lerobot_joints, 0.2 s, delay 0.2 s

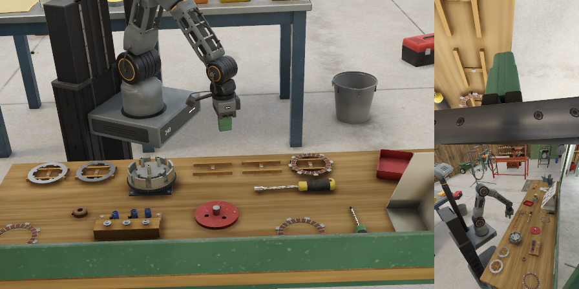R joints 13 15 125 0 40 -52, 413 -81 912, 1 0 -100, -62 78 -1, 0. Torso joints 474. Base. Camera 1114 -1492 1740, -40 77 -49, 90 44 -4
{"j1.pos": 13.2, "j2.pos": 14.5, "j3.pos": 125.0, "j4.pos": 0.5, "j5.pos": 39.8, "j6.pos": -51.9, "grip.pos": 0, "t1.pos": 474.2, "forward.pos": 0.0, "left.pos": 0.0, "turn_left.pos": 0.0}

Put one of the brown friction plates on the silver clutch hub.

{"j1.pos": 29.0, "j2.pos": 9.2, "j3.pos": 132.5, "j4.pos": -0.2, "j5.pos": 37.8, "j6.pos": -61.7, "grip.pos": 0, "t1.pos": 474.2, "forward.pos": 0.0, "left.pos": 0.0, "turn_left.pos": 0.0}
